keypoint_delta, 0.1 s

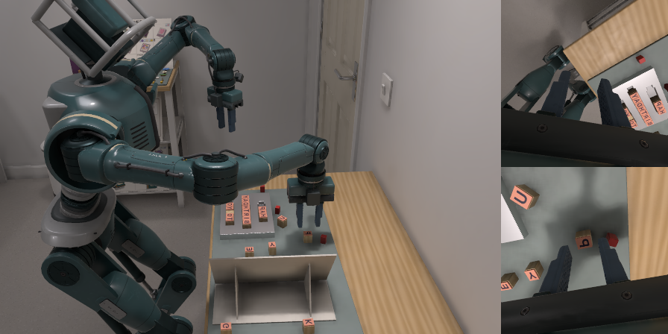R 132 682 952, -1 100 0, 100 1 6, 35. L -89 557 1295, 1 100 0, 72 -1 -69, 36. Base. Camera 751, -1 48 88, 100 3 0

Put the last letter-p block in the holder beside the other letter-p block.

R499503501501501499501500499 L500500500 B500500500
